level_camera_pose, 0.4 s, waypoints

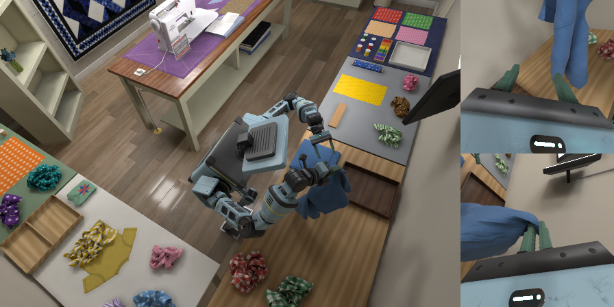R 366 948 546, 89 30 36, 29 -95 8, 9. L 434 1207 796, 22 35 -91, -91 41 -6, 69. Base. Camera 1576, -6 82 56, 100 8 0
R591737386589530536529405508009 L608802449522535409409541494069 B500500500

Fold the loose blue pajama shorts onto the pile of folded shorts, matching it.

R590737388581529552526404513006 L609806447510533406402519496069
